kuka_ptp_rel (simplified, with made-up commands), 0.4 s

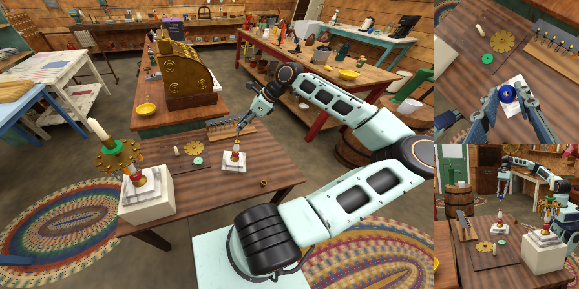R joints 89 75 107 110 -57 76 -29, 469 -131 1086, 27 37 -89, 80 -60 0, 32. Torso joints 388. Base. Camera -4 114 1523, 65 -18 -74, -27 -96 0

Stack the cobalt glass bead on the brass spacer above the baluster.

PTP_REL {A1 -0.33, A2 1.24, A3 -0.85, A4 0.69, A5 -1.57, A6 -0.60, A7 0.41}
GRIP(24.2)
